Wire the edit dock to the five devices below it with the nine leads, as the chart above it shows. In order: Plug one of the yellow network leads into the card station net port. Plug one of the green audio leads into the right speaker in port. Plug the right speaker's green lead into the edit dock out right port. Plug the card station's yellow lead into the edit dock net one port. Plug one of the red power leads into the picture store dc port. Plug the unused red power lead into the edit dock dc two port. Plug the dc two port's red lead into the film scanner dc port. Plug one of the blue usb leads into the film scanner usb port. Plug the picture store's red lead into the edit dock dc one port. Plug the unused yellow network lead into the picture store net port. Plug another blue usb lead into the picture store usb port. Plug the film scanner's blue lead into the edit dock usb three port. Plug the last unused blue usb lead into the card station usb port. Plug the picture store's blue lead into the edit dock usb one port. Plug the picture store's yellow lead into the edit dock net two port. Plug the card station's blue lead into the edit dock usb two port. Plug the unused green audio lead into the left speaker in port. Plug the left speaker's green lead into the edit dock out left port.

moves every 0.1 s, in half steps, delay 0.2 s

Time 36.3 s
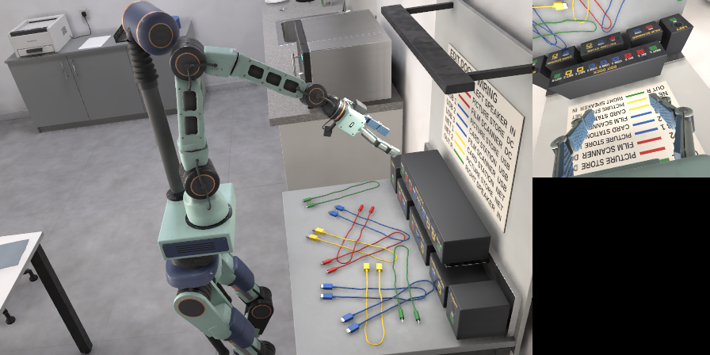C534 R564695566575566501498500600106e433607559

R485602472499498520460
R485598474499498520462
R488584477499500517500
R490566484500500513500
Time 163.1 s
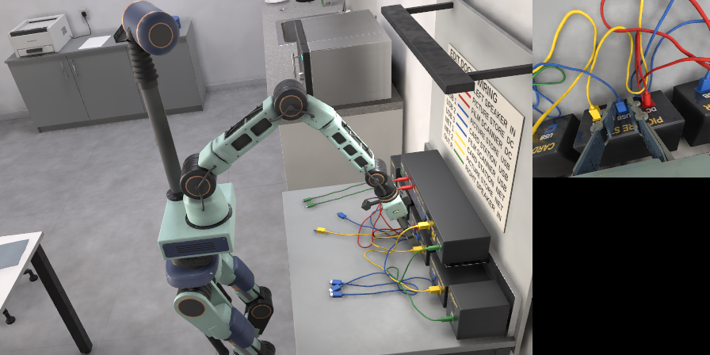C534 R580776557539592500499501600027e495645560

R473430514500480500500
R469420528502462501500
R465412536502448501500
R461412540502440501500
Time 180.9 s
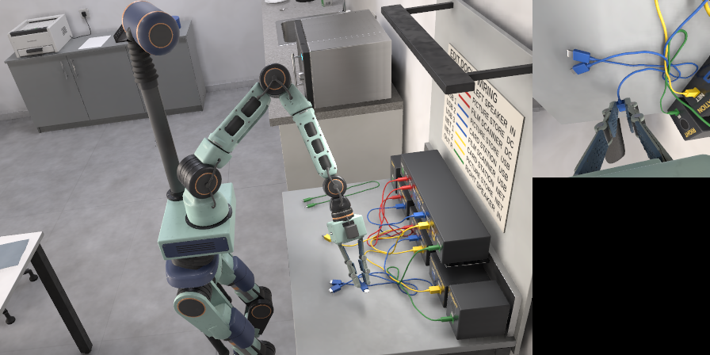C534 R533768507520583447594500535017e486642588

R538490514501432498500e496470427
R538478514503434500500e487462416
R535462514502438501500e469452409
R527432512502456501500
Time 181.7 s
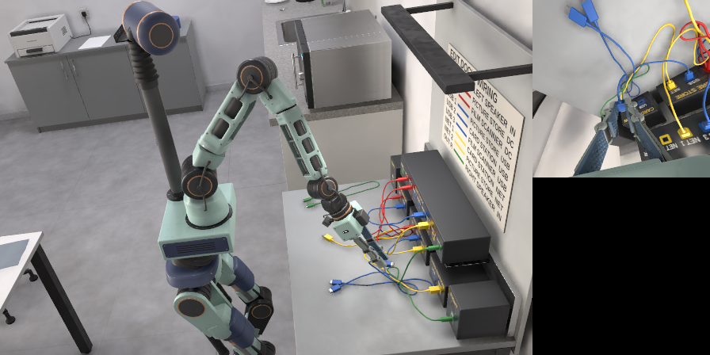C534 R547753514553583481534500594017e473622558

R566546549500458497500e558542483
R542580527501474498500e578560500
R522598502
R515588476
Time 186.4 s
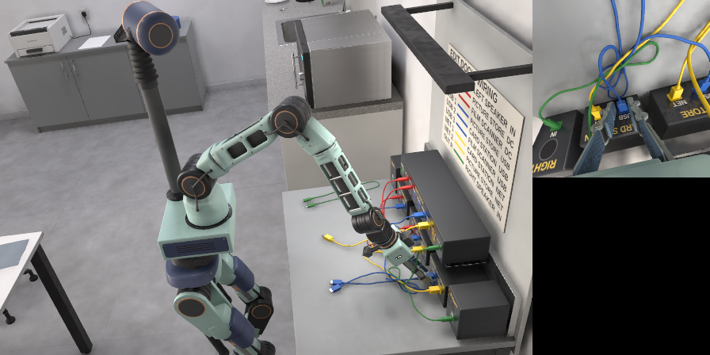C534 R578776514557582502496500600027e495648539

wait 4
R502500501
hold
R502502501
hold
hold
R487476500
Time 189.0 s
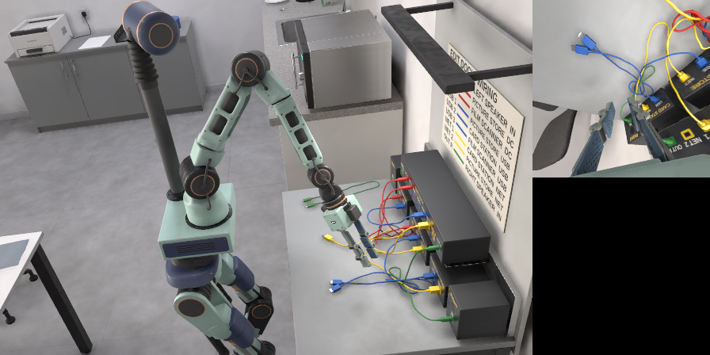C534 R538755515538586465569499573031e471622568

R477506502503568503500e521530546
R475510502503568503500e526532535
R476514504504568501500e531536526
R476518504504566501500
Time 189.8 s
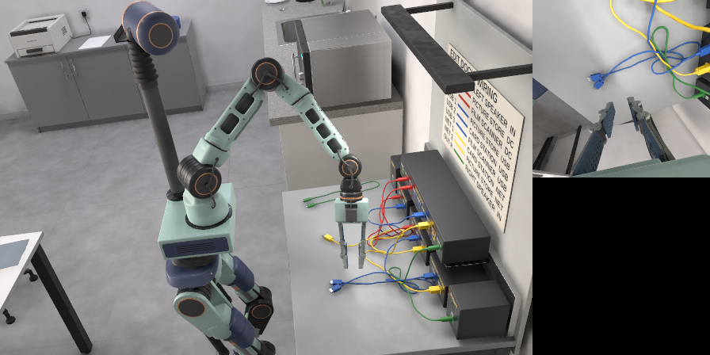C534 R527760517490590457597500478031e482636586

R476520504506568499500
R476520504505566497500
R479520503504564495500
R482524503503554497500
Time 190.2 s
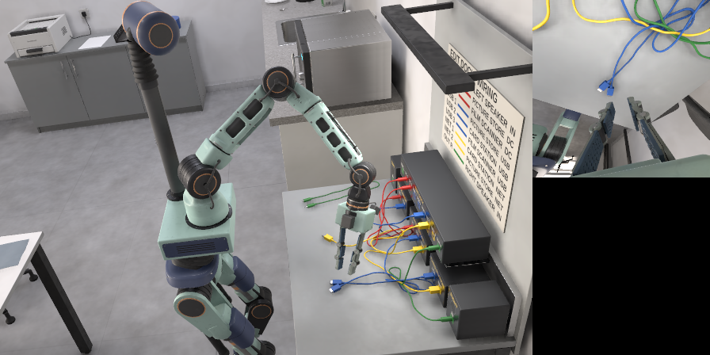C534 R522764518473591470574500432031e489643584

R487528503503540497500
R493518502501520498500
hold
R500500500
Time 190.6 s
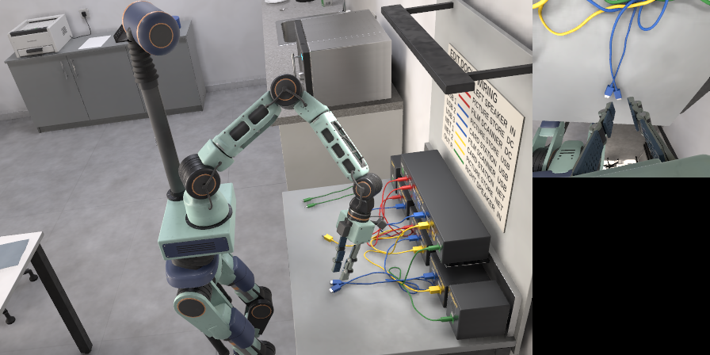C534 R519769518467593482546499411031e494648579

hold
R498504499
R487516494500498500500
R474530491500496500500
R471536488
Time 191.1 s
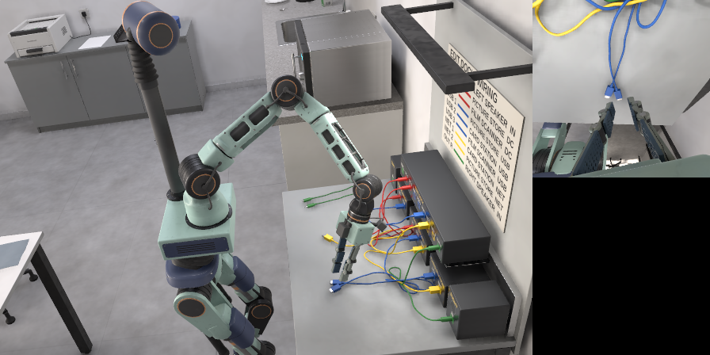C534 R518770518467593483544500410031e495649579

R474536491500496500500
R484536494
R497534497
R512526495
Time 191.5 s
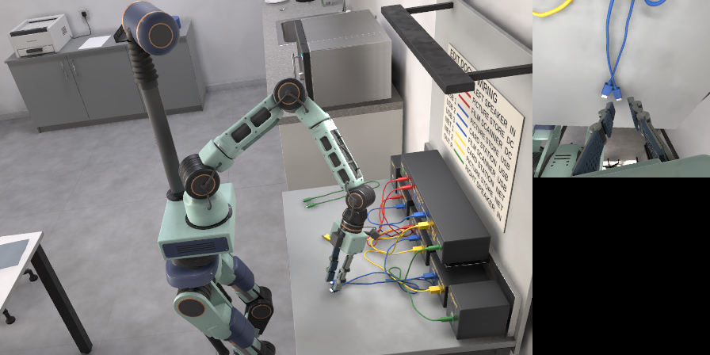C534 R512777516467593482547500412031e497651578

R524514494
R530510499
R529508506501500498469
R521506509
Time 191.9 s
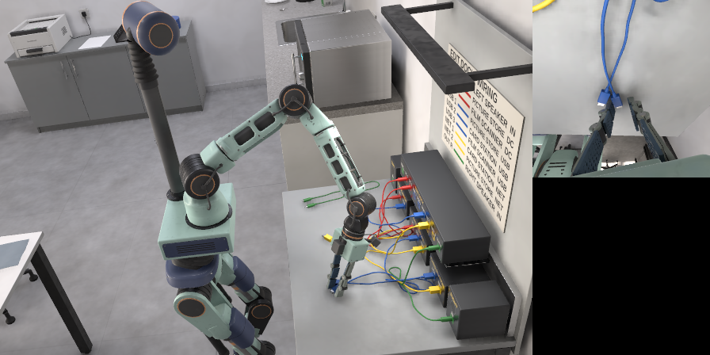C534 R514783515467593482547500412031e500656576

R508506512
R499506510
hold
hold
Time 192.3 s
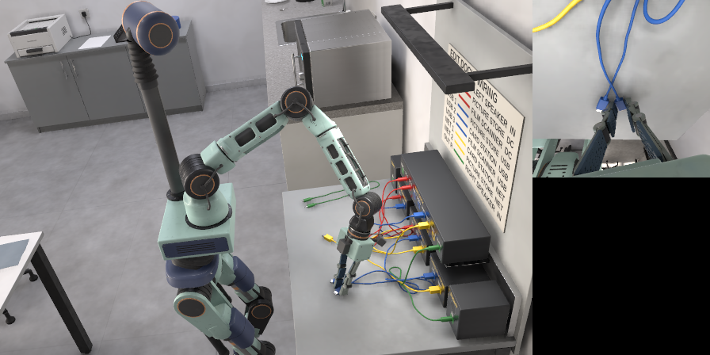C534 R518783516467593482547500412020e500657576

R499476504
R501446508500494500500
R510432519500472500500
R522436534500452500500
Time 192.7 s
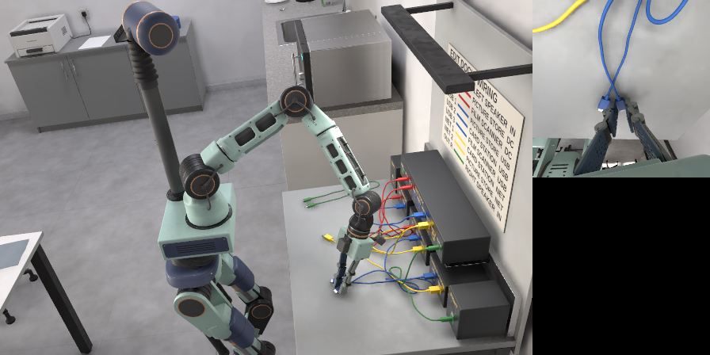C534 R518782517467593482547500412017e499656577

R526448540499440502500
R528454544499432502500
R527458546499432502500
R528458547500432500500
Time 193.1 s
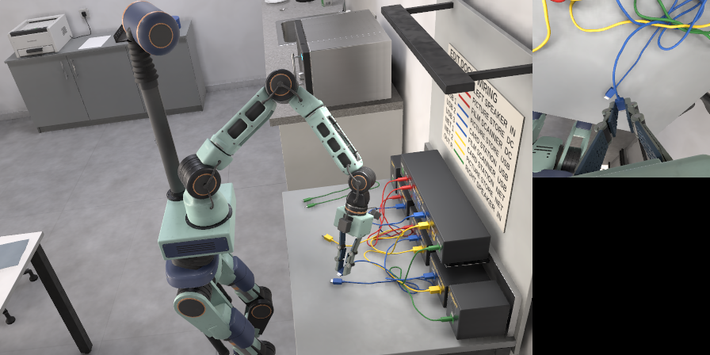C534 R521769522474593475568499427017e490644584

R530460546500432500500
R533460545500432500500
R534464547500434500500
R540464549500432500500
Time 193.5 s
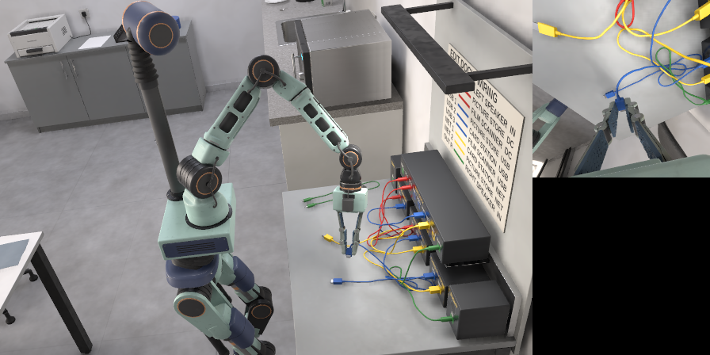C534 R528759533492593464597499477017e478634590

R546464548500432500500
R547468547500434500500
R551470545500432500500
R554470548500432500500
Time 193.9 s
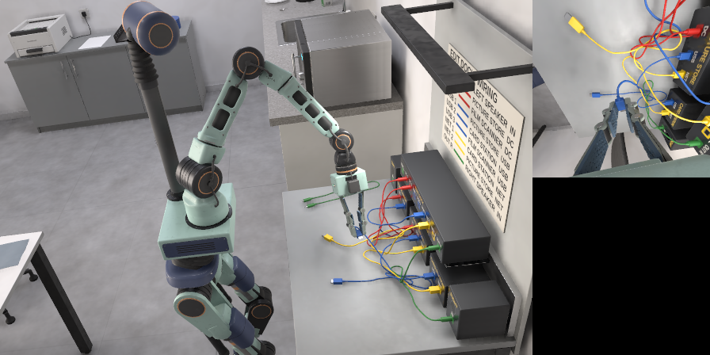C534 R537751544511593464596500528017e468626588

R555470546501432498500
R557472547501432498500
R557474547501434498500
R557476547501432498500
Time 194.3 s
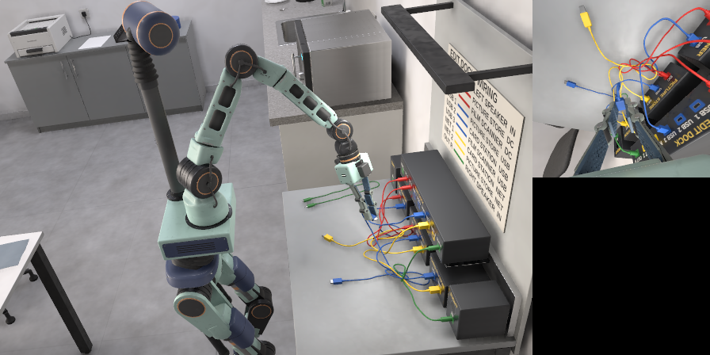C534 R548744554528592473569500573017e464621581

R557480547501432498500
R559486544501436498500
R560502531501454498500
R551516517501476498500
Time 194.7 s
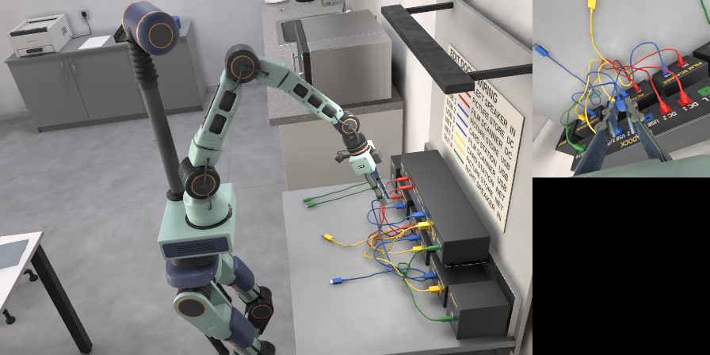C534 R561739565537592490524500597017e466619570

R532516508501490498500
hold
R500498500
hold
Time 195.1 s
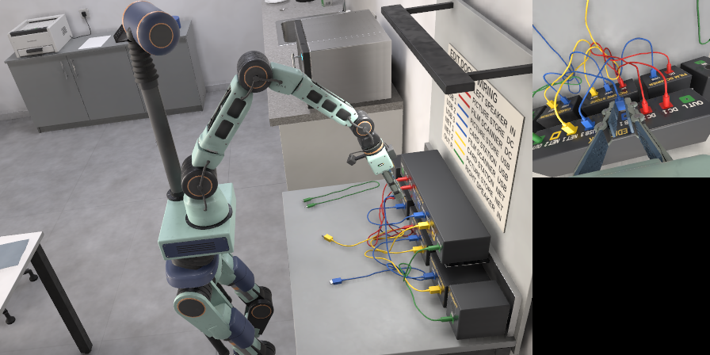C534 R572741569539592499501500600017e474624564

hold
R508502499500498500500
R520502498500496500500
R527504499500496500500
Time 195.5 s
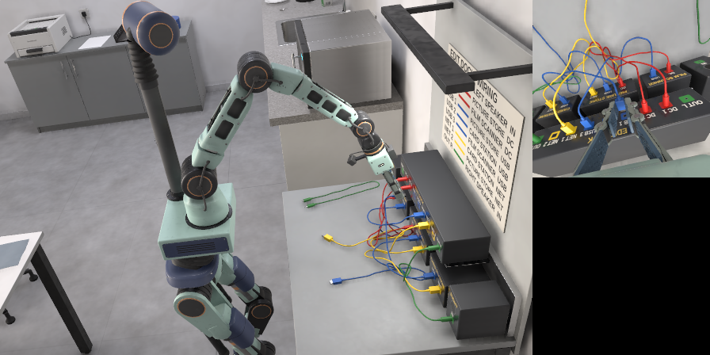C534 R572740569539592499501500600017e474624564

R526506501500496500500
R520506501
R514506502
R516504500
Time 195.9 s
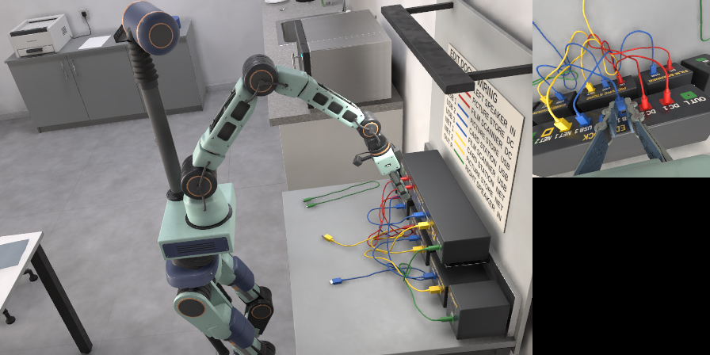C534 R577741569539592500498500600017e478626563

R518502500
R516500500
R514500499
hold
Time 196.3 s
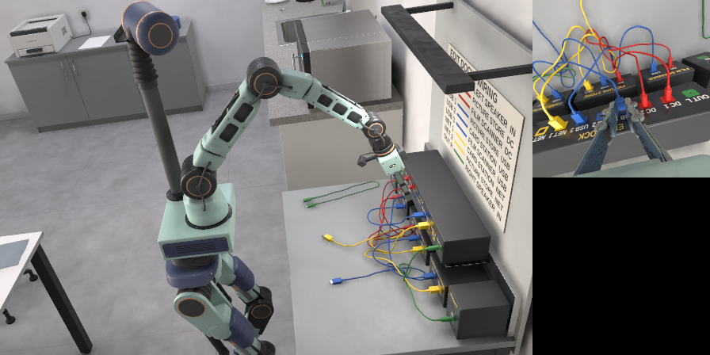C534 R579742569538592501498500600017e480629563

hold
R517500498
R521500499
R527500499
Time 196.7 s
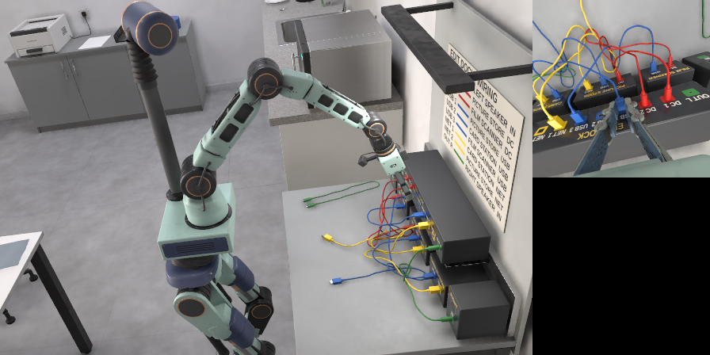C534 R580742569538592501498500600017e481629563

R527500499
R524500499
hold
R514500499
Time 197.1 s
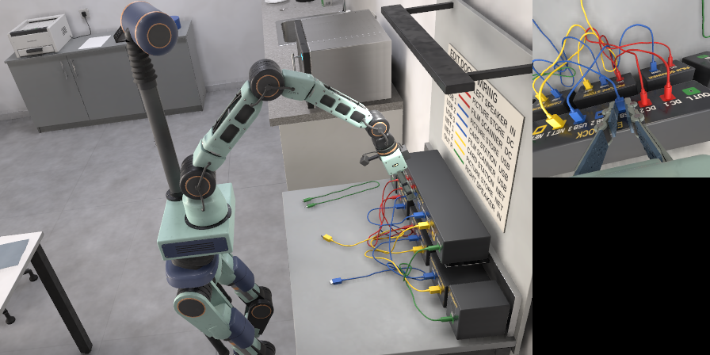C534 R581742569537593501498500600017e482630563

R506500499
R501500498
R498500499
hold
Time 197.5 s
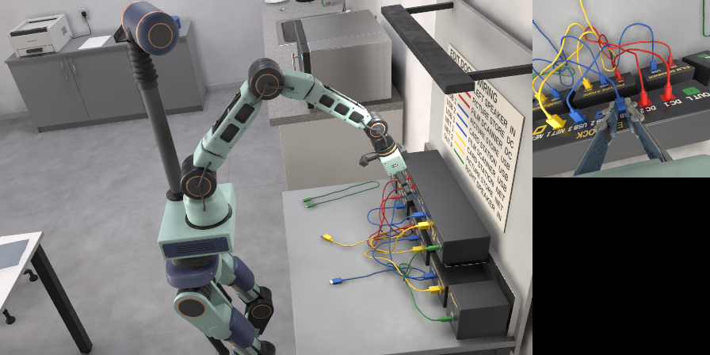C534 R581742569539592501498500600017e481629563

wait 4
R497498497
hold
hold
R498500499499500502510
R498500499499500502507
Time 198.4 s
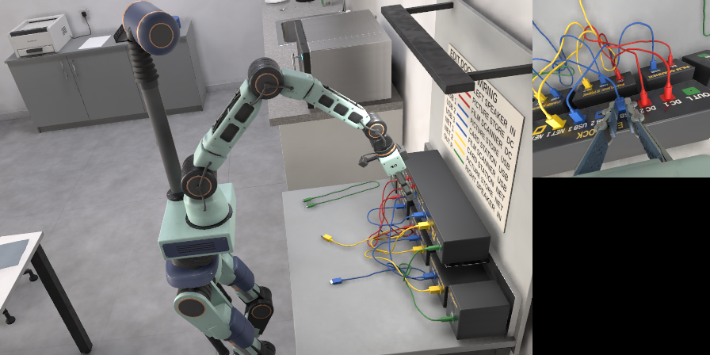C534 R581742569540592501498500600017e480629563

hold
hold
R497500500
R493500499
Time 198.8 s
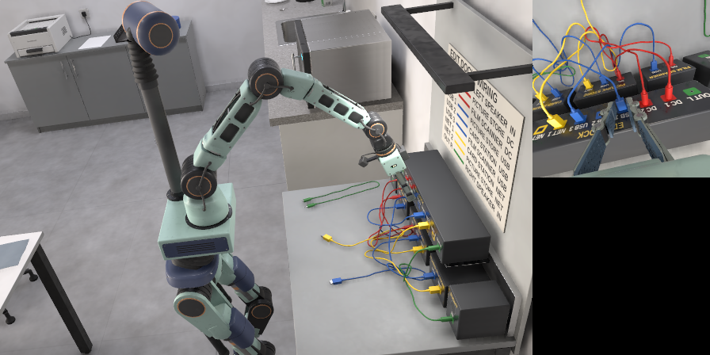C534 R580742569539592500498501600024e481629563

R490500499500500500476
hold
hold
hold
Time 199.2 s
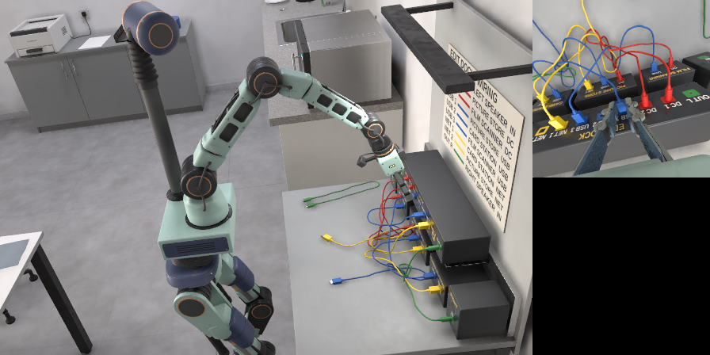C534 R579742569539592500498501600018e480628563

hold
hold
R501500498
R508500499
R514500499
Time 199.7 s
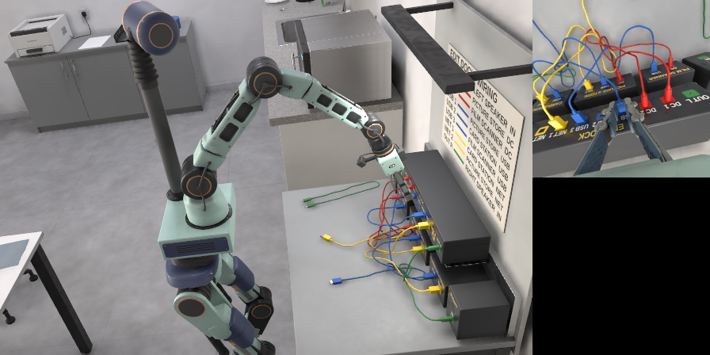C534 R579742569539592500498501600017e480628563

R520500498
R521500499
hold
R517502498
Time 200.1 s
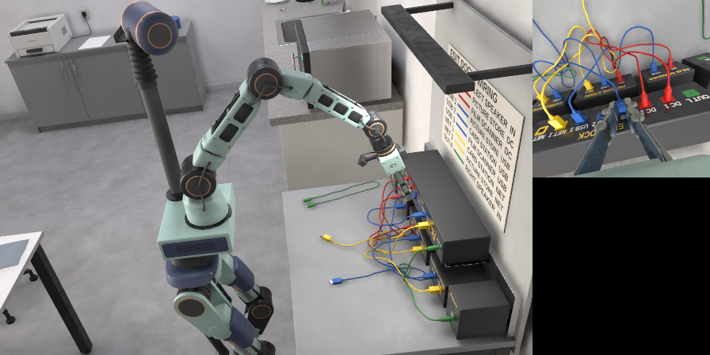C534 R579742569537593500498501600017e481629563

R507502498
R501500498
R498500499
R497500497
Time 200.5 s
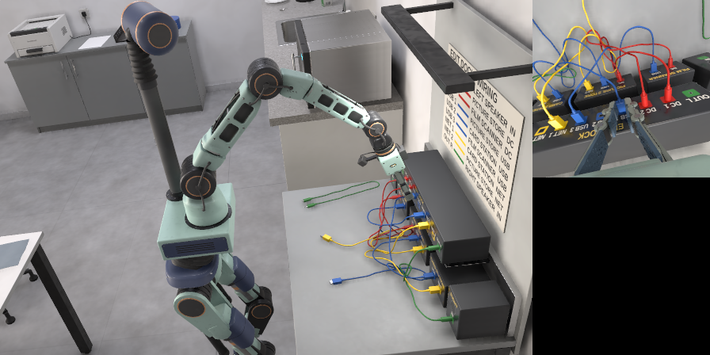C534 R579742569538592500498500600017e480629563

hold
hold
R498500499500502500510
hold
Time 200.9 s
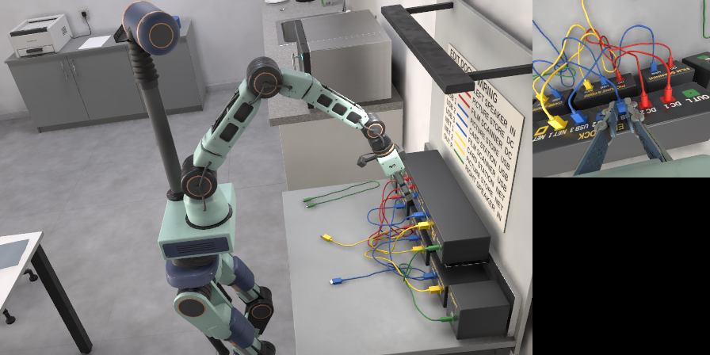C534 R579742569539592501498500600017e480628563

R500498500
hold
hold
hold
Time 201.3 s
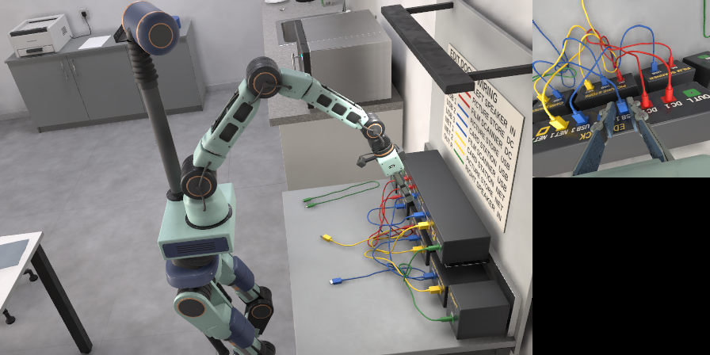C534 R579742569539592500498500600027e480628563

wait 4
R502502501
hold
hold
hold
R489478501
R474456499500498500500
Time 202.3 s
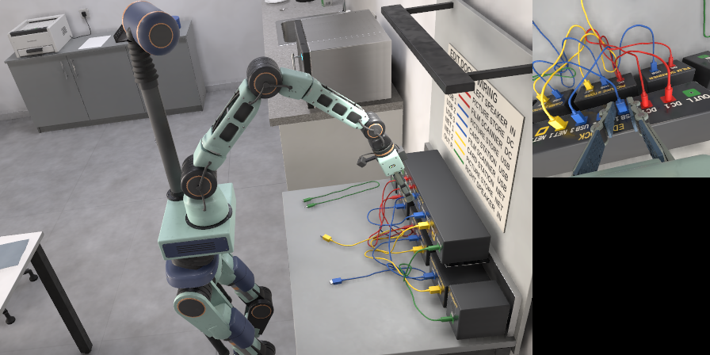C534 R579742569539592500498500600027e480628563

R449448499500496500500
R432462498500490500504
R432488501500470500500
R439512504500450503500
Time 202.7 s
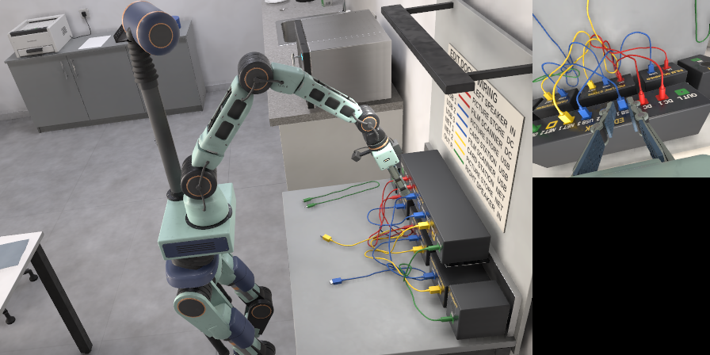C534 R573735569539592501497500600027e473623562

R448526503500438503500
R451532506502436501500
R452532504502434501500
R455532504502436501500
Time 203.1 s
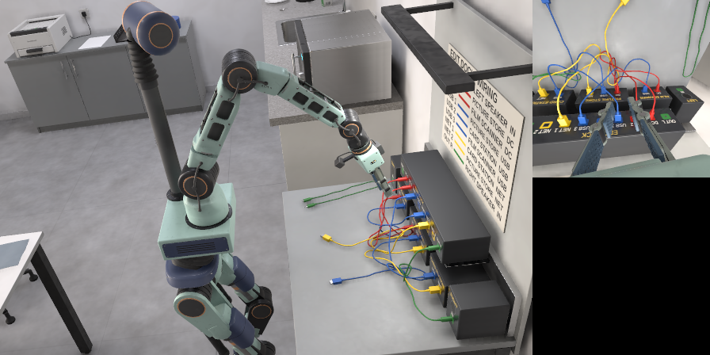C534 R560736570537592513465501594031e465618552

R454532506502434501500
R454532506500436500500
R452532504500436500500
R452532504502436501500
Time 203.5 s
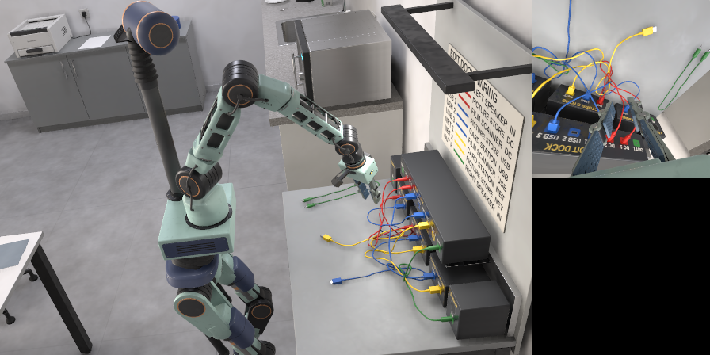C534 R549743571526592529425500566031e466621537

R453532503500438500500
R452532504499436502500
R452534504499436502500
R455536504500438500500
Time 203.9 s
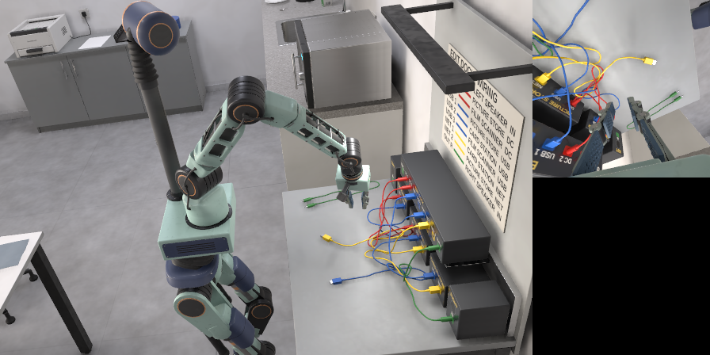C534 R539750572510592537403501523031e469627526

R453538503500436500500
R453538503500436500500
R452540504500436500500
R453540503498440499500
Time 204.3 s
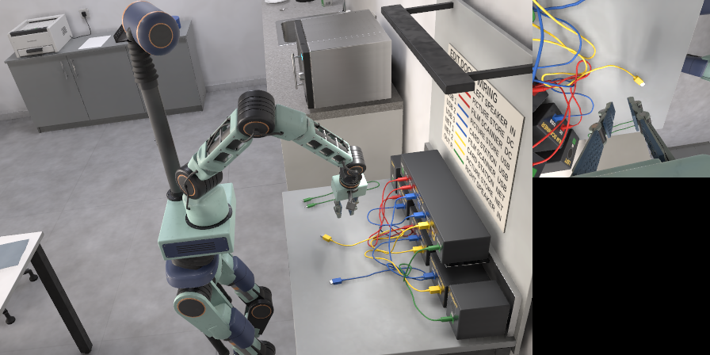C534 R528758572491593537403500475031e475634520

R462540502498452499500
R472538503499464502500
R486524501499480502500
hold
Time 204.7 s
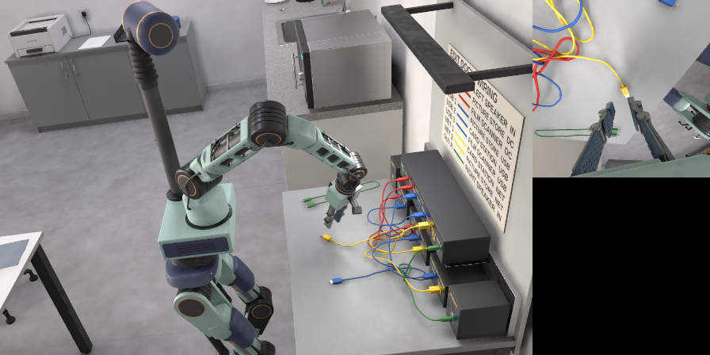C534 R520765573478593530421501439031e481641519

hold
hold
R495522503
R491542505
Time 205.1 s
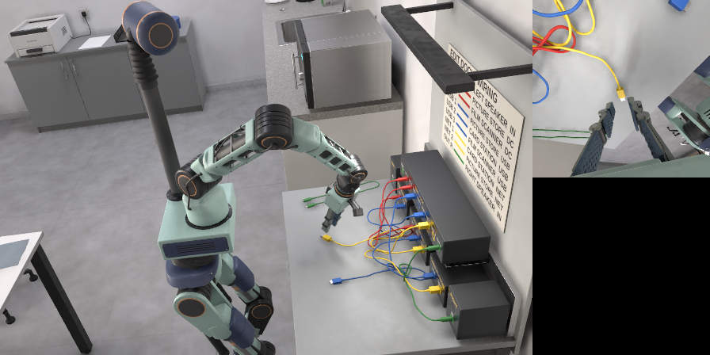C534 R517770573474593526429500430031e483643520

R491550505
R493546505
R497542503
R500536500
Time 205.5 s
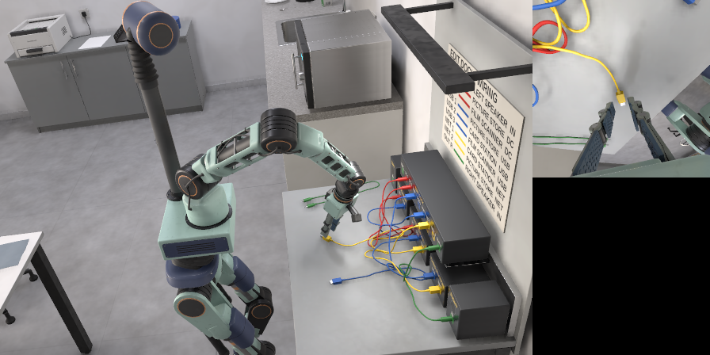C534 R515777574473593527429500430031e487647520

R500520500
hold
R501506498500500500490
R501506498500500500490
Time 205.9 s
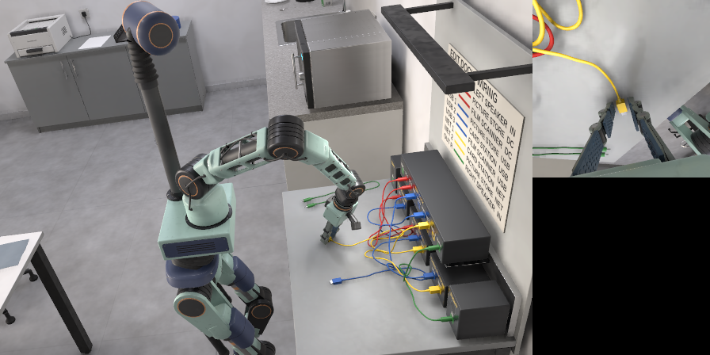C534 R515784575473593527429500430031e490652520

R501506498500500500490
R498506499500500500475
hold
hold
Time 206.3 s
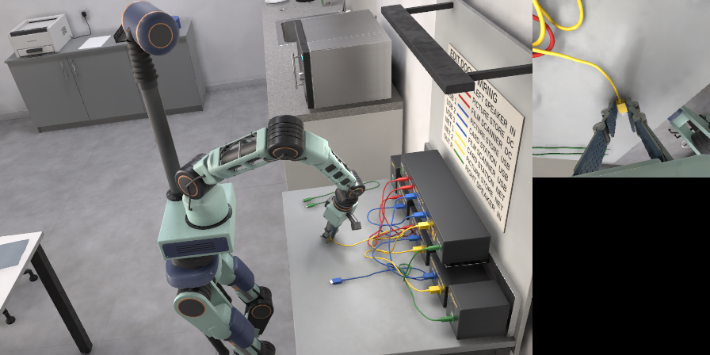C534 R515784574473593527429500430021e490652520

hold
hold
hold
hold
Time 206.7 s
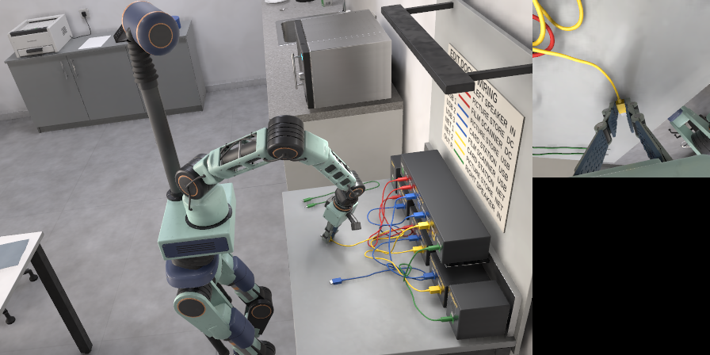C534 R515784574474593527429500430017e490652520

R500476497500502500500
R502446494500506500500
R512430476500526500500
R520436457500546500500
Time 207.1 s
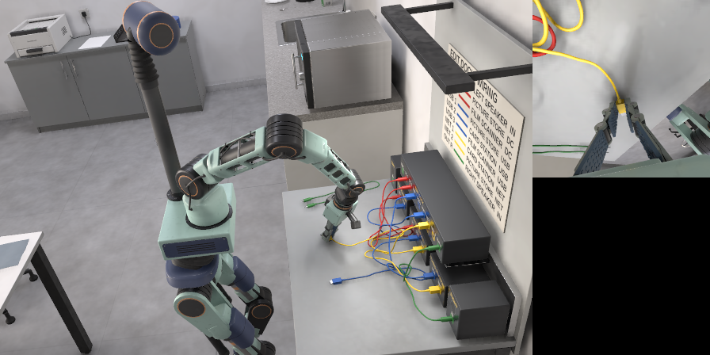C534 R515782574474593527428500430017e489651520

R526446444502560501500
R528454438502566501500
R533458436500568500500
R534458437499566502500
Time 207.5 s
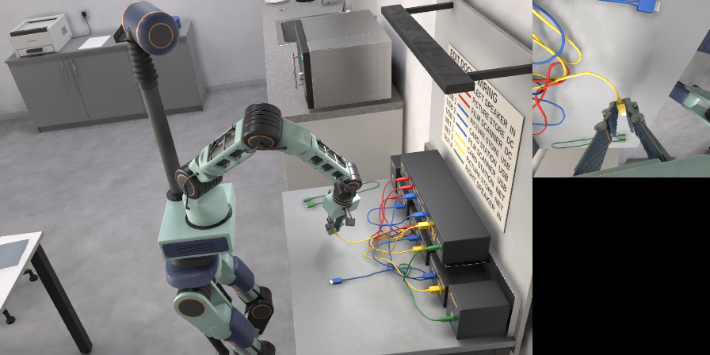C534 R520767564486593535408500461017e477640515

R538458435499566502500
R542458434500566500500
R545456431500568500500
R548456430500568500500
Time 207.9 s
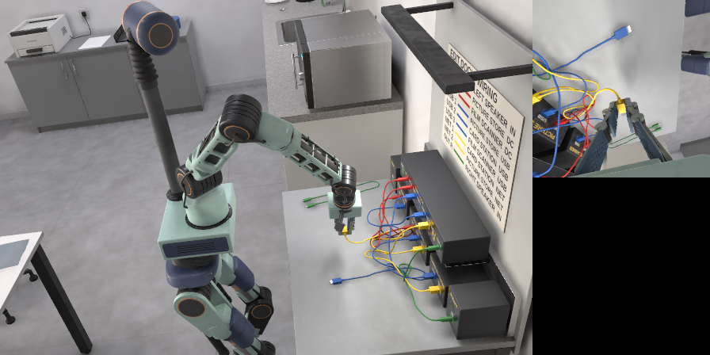C534 R528758550504593537401500511017e465631513

R552458431500568500500
R554460435500566500500
R560460441500566500500
R564466449500566500500
